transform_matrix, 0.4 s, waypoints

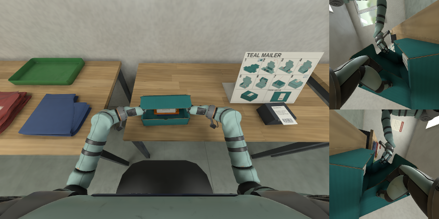R 442 -108 126, 77 43 -47, -28 89 37, 0, tips 10 22 104, 17 33 102, 4 35 103. L 438 94 130, 80 -37 -47, 21 91 -36, 0, tips 11 -21 104, 17 -33 102, 4 -33 103. Base. Head 0 52. Camera 117 0 596, 54 0 -84, 0 -100 0
right matrix: -0.578 -0.275 0.768 0.442 0.153 0.888 0.434 -0.108 -0.801 0.369 -0.471 0.126; gripper: 0.000; thumb: 0.010 0.022 0.104; index: 0.017 0.033 0.102; middle: 0.004 0.035 0.103
left matrix: -0.563 0.213 0.799 0.438 -0.187 0.908 -0.375 0.094 -0.805 -0.361 -0.471 0.130; gripper: 0.000; thumb: 0.011 -0.021 0.104; index: 0.017 -0.033 0.102; middle: 0.004 -0.033 0.103
base: 0.000 0.000 0.000
head: -0.001 0.902

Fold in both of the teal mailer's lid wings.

right matrix: -0.467 -0.386 0.796 0.435 0.112 0.867 0.486 -0.109 -0.877 0.316 -0.361 0.099; thumb: 0.019 0.047 0.095; index: 0.014 0.018 0.092; middle: 0.004 0.029 0.100
left matrix: -0.452 0.327 0.830 0.430 -0.142 0.892 -0.428 0.094 -0.881 -0.311 -0.357 0.103; thumb: 0.017 -0.045 0.096; index: 0.015 -0.020 0.093; middle: 0.005 -0.028 0.099
